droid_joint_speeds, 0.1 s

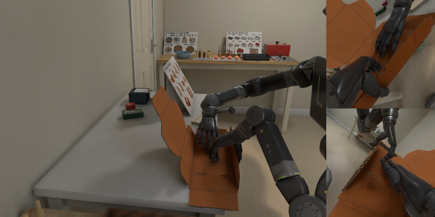R joints 57 48 -67 93 115 -52 -68, 456 -113 781, 2 32 -95, 4 95 32, 19, tips 56 104 74, 27 139 102, 5 138 116, -17 143 99, -40 123 85. L joints 34 16 -45 126 15 -101 35, 402 27 818, -1 0 -100, -94 35 1, 61, tips 15 -8 124, 21 -83 125, 4 -84 125, -13 -86 121, -28 -89 109. Torso joints 232. Base. Camera 500 881 1330, 15 -93 -35, -99 -15 -1

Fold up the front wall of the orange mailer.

[0.03, 0.65, 0.15, 0.66, 0.08, 0.16, 0.44, 0.75, 0.000, 0.000, 0.000, 0.000, 0.000, 0.000, -0.002, 0.089, -0.082, 0.000, 0.000, 0.000, 0.000, 0.000, 0.000, 0.01, 0.00, 0.00, 0.00, 0.00, -0.01, 0.00, 0.32, 0.000, 0.000, 0.000, 0.000, 0.000, 0.000, 0.000, 0.000, 0.000, 0.000, 0.000, 0.000, 0.000, 0.000, 0.000, -0.002, 0.000, 0.000, 0.00]
